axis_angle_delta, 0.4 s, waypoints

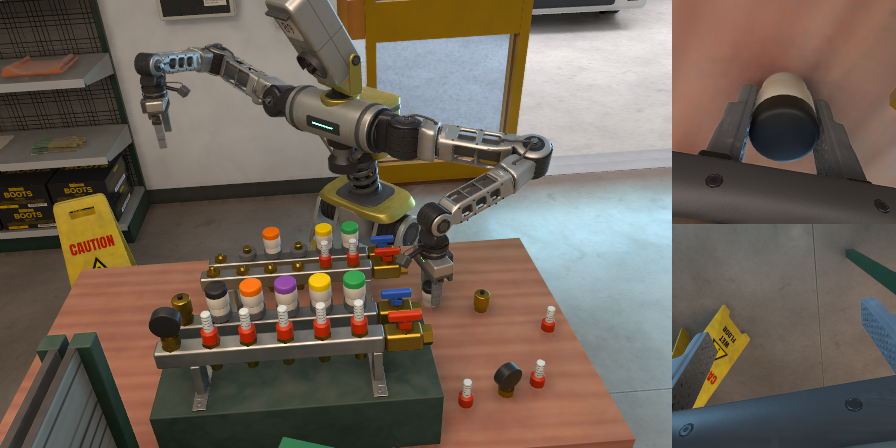R 321 -440 1098, 0 0 -100, 65 76 0, 110. L 209 419 877, 0 0 -100, -49 -87 0, 40. Base. Camera 1109 989 1759, -61 -58 -54, -67 74 -5

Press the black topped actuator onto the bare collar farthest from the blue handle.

right position: 0.0 0.0 0.0
left position: 0.0 0.0 3.3; gripper: 3.0
base: 0.0 0.0 0.0
